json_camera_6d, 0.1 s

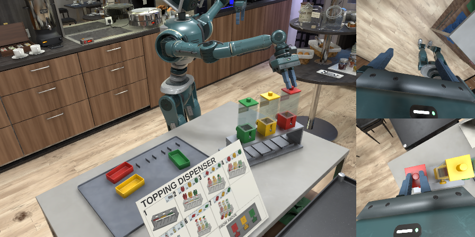R 482 -142 1213, 26 96 0, -91 25 -33, 20. L 398 -631 1835, 6 86 50, -42 48 -77, 110. Base. Camera 831, -6 -86 -50
{"right": {"position": [0.482, -0.142, 1.213], "rotation": [0.318, -0.087, -0.944, -0.911, 0.248, -0.329], "gripper": 0.020}, "left": {"position": [0.398, -0.631, 1.835], "rotation": [0.906, 0.165, -0.390, -0.420, 0.478, -0.772], "gripper": 0.110}, "base": [0.000, 0.000, 0.000]}

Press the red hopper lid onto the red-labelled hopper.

{"right": {"position": [0.481, -0.141, 1.214], "rotation": [0.317, -0.087, -0.944, -0.911, 0.248, -0.329], "gripper": 0.030}, "left": {"position": [0.398, -0.632, 1.835], "rotation": [0.906, 0.165, -0.390, -0.420, 0.478, -0.772], "gripper": 0.110}, "base": [0.000, 0.000, 0.000]}
